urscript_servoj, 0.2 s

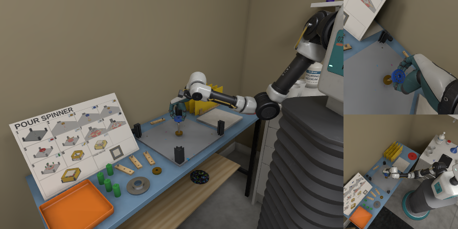R joints 16 14 96 -8 -82 36, 504 -373 120, -1 0 -100, 79 -61 0, 40, tips 15 20 124, 23 74 125, 6 75 125, -10 43 56, -22 42 50. Torso joints 442. Base. Camera 502 528 573, 4 -90 -44, -100 -1 -5
servoj([0.2756, 0.2405, 1.6677, -0.1467, -1.4249, 0.6333])
rq_move(149)
set_thumb([0.015, 0.020, 0.124])
set_index([0.023, 0.074, 0.125])
set_middle([0.006, 0.075, 0.125])
set_ring([-0.010, 0.043, 0.056])
set_little([-0.022, 0.042, 0.050])
set_torso([0.442])
set_base([0.000, 0.000, 0.0000])

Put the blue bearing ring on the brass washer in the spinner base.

servoj([0.2756, 0.2403, 1.6699, -0.1463, -1.4258, 0.6321])
rq_move(189)
set_thumb([0.016, 0.037, 0.121])
set_index([0.022, 0.066, 0.124])
set_middle([0.006, 0.066, 0.123])
set_little([-0.021, 0.042, 0.050])
